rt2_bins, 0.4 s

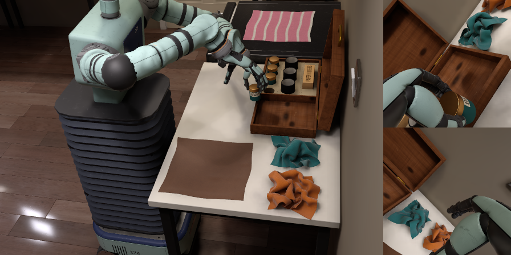R 524 -200 296, 0 0 -100, 100 0 0, 81, tips 13 -10 103, 18 89 104, 3 90 105. L 523 50 101, 0 0 -100, -98 22 0, 34, tips 13 -14 105, 18 -61 105, 4 -61 105. Base. Camera 738 -1367 1087, -25 74 -62, 97 24 -10

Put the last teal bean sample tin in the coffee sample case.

0 128 128 128 128 128 128 0 128 128 128 128 128 128 128 128 128 149 178 128 128 128 163 195 128 128 128 128 128 128 128 128 128 128 128 128
